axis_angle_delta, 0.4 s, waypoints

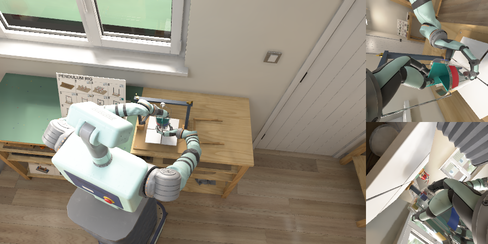R 486 3 125, 56 82 -15, -83 56 -1, 63, tips 13 0 105, 19 75 106, 5 76 106. L 500 7 216, 46 16 -87, -33 95 0, 0, tips 13 -35 104, 21 -43 105, 6 -43 105. Base. Camera -264 -364 1486, 51 16 -84, 41 -91 7

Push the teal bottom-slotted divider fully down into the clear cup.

right position: -0.1 -0.1 -0.1; rotation: -0.33 0.85 -0.41 0.3; gripper: 6.6; thumb: -0.1 -0.1 0.0; index: 0.0 0.1 0.0; middle: 0.0 0.1 0.0
left position: 0.0 0.0 0.1; rotation: 0.13 0.36 -0.92 0.4; thumb: 0.1 -2.9 -1.6; index: -0.5 1.2 -0.6; middle: -0.2 1.4 -0.9
base: 0.0 0.1 0.0
